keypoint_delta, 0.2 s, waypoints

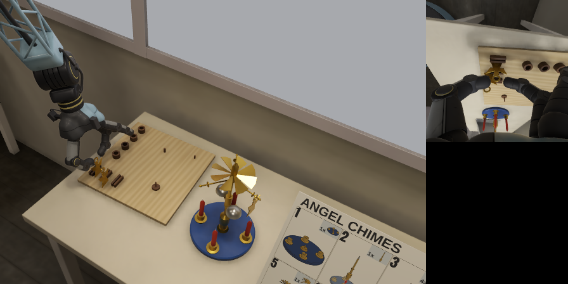R -260 776 700, 23 97 -11, 44 0 90, 24, tips 0 -25 158, 30 125 157, 0 23 160, -30 124 157. Camera 852, 6 70 72, 100 -9 0

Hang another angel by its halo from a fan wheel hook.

R500502500499501496503500504t500499500i500499500m500500500r500500500
